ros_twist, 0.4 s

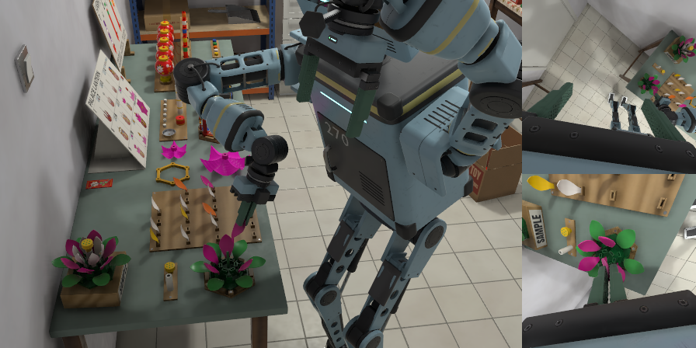R 372 -80 151, 39 -1 -92, -92 2 -39, 5. L 445 318 688, 21 0 -98, 0 -100 0, 110. Base. Camera 898 867 1084, -42 -69 -59, -85 52 0

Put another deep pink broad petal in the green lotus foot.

right_twist: {linear: {x: -0.007, y: 0.032, z: -0.126}, angular: {x: 0.01, y: 0.01, z: 0.26}}
right_gripper: {position: 0.000}
left_twist: {linear: {x: 0.000, y: 0.000, z: 0.000}, angular: {x: 0.00, y: 0.00, z: 0.00}}
left_gripper: {position: 0.110}
cmd_vel: {linear: {x: 0.000, y: 0.000}, angular: {z: 0.000}}
